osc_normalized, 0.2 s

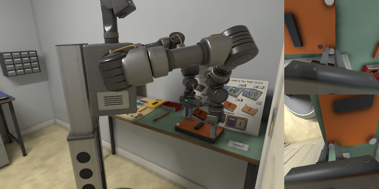R 507 -100 846, 0 0 -100, 69 72 0, 18. L 471 128 846, 0 0 -100, -43 90 0, 18. Base. Camera 83 -805 1299, 11 95 -30, 99 -13 -4

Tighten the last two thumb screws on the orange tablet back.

[0.000, 0.000, 0.000, -0.002, 0.001, -0.669, 0.99, 0.000, 0.000, 0.000, 0.000, 0.000, 0.000, 1.00, 0.000, 0.000, 0.000]
